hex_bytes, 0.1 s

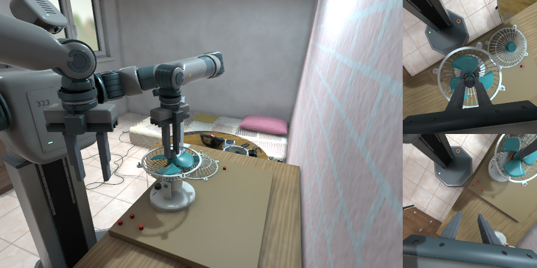R -242 315 449, 0 100 0, 100 0 7, 48. L -90 388 699, 1 100 0, 67 0 74, 28. Base. Camera 611, 1 41 91, 100 -3 0

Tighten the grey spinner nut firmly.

800800800800800800A087FF7FF8007F5814AC0FFF800800800
